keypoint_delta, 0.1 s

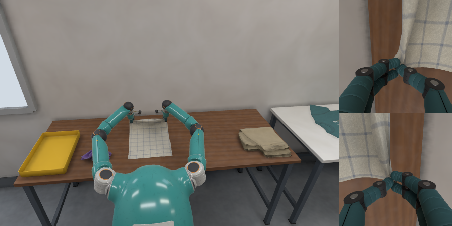R -34 951 1504, -7 80 59, -10 -60 80, 0, tips 0 -12 144, 12 0 146, -12 0 146. L -300 947 1474, -5 80 60, 8 60 -80, 0, tips 0 10 145, 12 0 146, -12 -3 147. Base. Camera 1877, 0 52 85, 100 0 0

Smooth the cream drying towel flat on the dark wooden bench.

R498517517503503495503504496t500524487i500481489m500480488 L498516517499504494498505495t500474485i500519489m500520489 B500500500
